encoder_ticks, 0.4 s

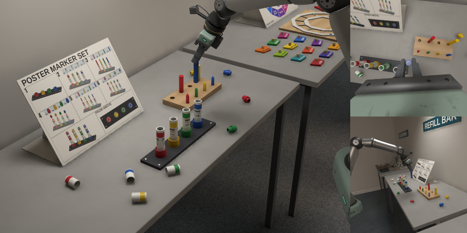R joints 21 23 -16 89 18 44 -25, 582 -317 1018, 42 -15 -90, -33 -95 1, 17. Torso joints 430. Base. Camera 529 1259 1712, 7 -86 -51, -100 -7 -1
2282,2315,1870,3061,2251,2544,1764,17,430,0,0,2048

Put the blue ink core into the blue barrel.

2237,2256,1901,3177,2240,2487,1748,0,430,0,0,2048
